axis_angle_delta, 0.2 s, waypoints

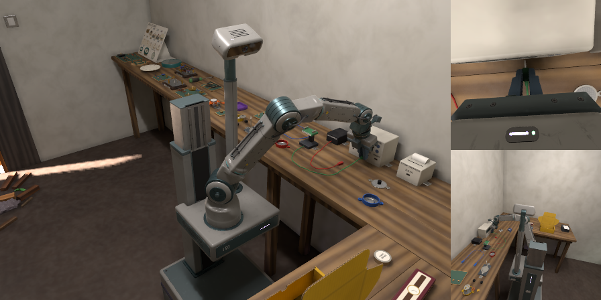R 284 569 44, 1 33 -94, 100 -3 0, 11. Base. Camera 973 -597 802, -72 49 -50, 58 82 -3

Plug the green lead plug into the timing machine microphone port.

position: 0.1 0.9 0.0; rotation: 0.81 0.47 0.34 0.5; gripper: 0.0
base: 0.0 0.0 0.0
